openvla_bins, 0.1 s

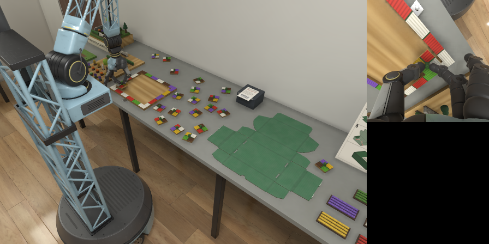R -395 -258 1725, 3 75 66, -100 3 0, 9, tips 0 -19 175, 30 95 176, 0 13 176, -30 94 176. Base. Camera 999, -2 -75 -66

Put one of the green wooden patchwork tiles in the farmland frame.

128 129 129 128 128 128 0 128 128 128 128 128 128 128 128 128 128 128 128 128 128 128
